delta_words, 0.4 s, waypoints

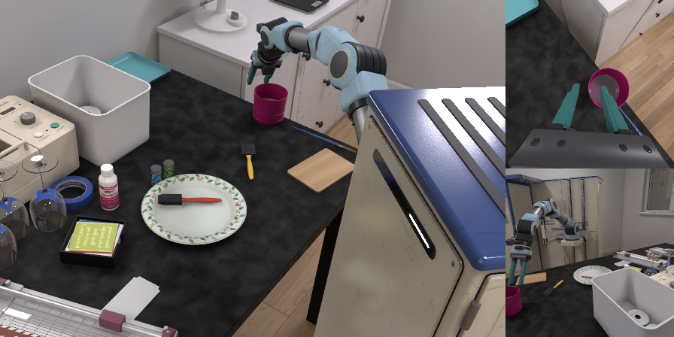R 89 880 1554, -12 86 49, 97 0 24, 40. Camera 1032, 5 62 79, 100 -8 0

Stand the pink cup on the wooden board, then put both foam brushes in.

R left 8 down 76 away 20
